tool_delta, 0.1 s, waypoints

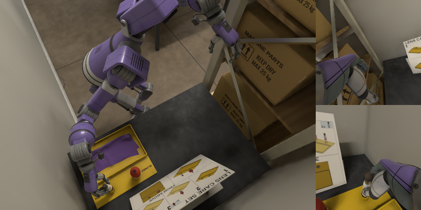R -241 1017 90, 44 89 -9, -19 -1 -98, 17, tips 15 30 124, 21 63 125, 4 61 125, -12 57 122. L 252 667 558, 3 99 -11, -82 9 56, 74, tips 15 -2 124, 21 -92 126, 4 -92 125, -13 -92 122. Base. Camera 1110, -1 90 45, 100 1 0

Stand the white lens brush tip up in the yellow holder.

R500500500501500500486t501510497i499494499m501497499r500500500 L499501500500500500499t500500500i500500500m500500500r500500500 B500500500
